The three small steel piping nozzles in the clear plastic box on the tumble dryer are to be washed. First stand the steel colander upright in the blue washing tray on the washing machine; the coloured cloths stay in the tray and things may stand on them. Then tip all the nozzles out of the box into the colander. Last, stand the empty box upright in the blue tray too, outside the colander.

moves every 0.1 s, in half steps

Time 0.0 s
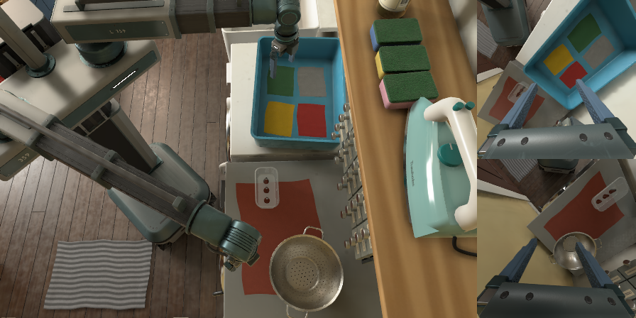C567 R491729273500600500570500571080e470666285 L525729424500600500571500571080e499666425

R497496501 L497496501
R497500501 L497500501
R497508501e500512500 L496508500e500512500
R496520500e500522500 L496520500e498522499
R496530500e500534500 L498530499e501534498
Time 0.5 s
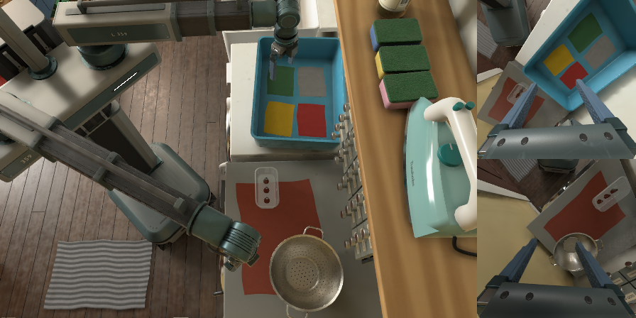C567 R491733273500600500570500571080e470669285 L525733424500600500571500571080e499669425

R498540499e500540500 L498540499e501540498
R498548499e501542498 L497548501e500542500
R497554501e500544500 L497554501e500544500
R497552501e500542500 L497552501e500542500
R497552501e500542500 L496552500e500542500
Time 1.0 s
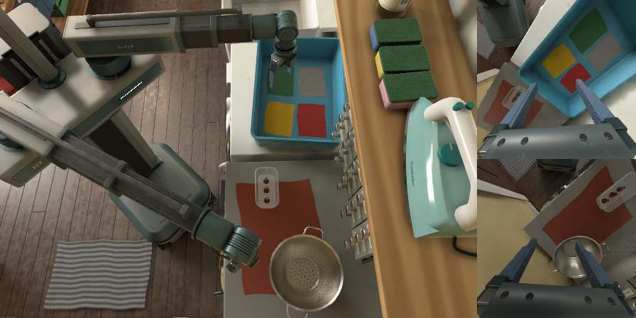C567 R491745273500600500570500571080e470681285 L525745424500600500571500571080e499681425

R496552500e500542500 L496552500e498542499
R496554500e500542500 L497554501e500542500
R497552501e500542500 L497552501e500542500
R497552501e500542500 L497552501e500542500
R497552501e500542500 L498552499e500542500
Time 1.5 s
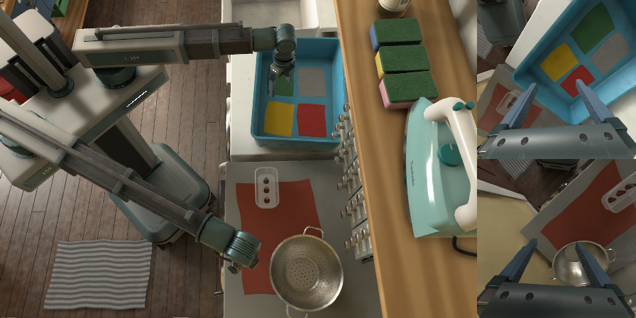C567 R491757273500600500570500571080e470693285 L525757424500600500571500571080e499693425

R497554501e500542500 L498554499e500542500
R497552501e500542500 L496552500e498542499
R497552501e500542500 L496552500e498542499
R496552500e500542500 L497552501e500542500
R498552499e500542500 L497552501e500542500
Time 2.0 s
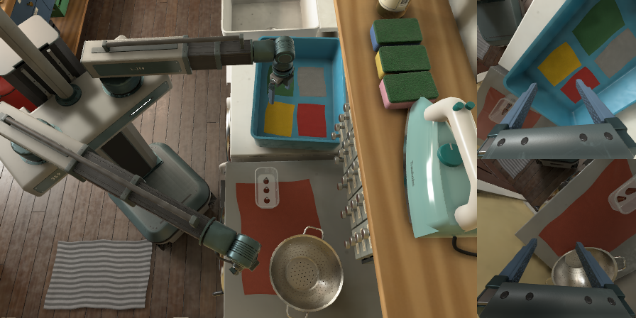C567 R491770273500600500570500571080e470706285 L525770424500600500571500571080e499706425

R498546499e501542498 L497546501e500542500
R497536501e500538500 L497536501e500538500
R496520500e498522499 L497520501e500522500
hold
hold
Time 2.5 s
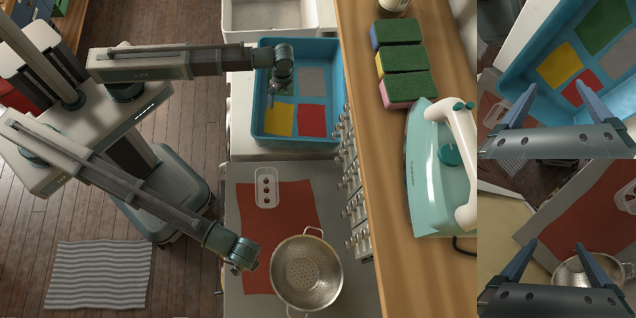C567 R491777273500600500570500571080e470714285 L525777424500600500571500571080e499714425

hold
L498496499
hold
R496496500499500497500 L499496497
R487496495497502493500 L503496488499494497500
R471496487495504490500 L510496476500486496500
R451492477490506482500 L519496457500478493500
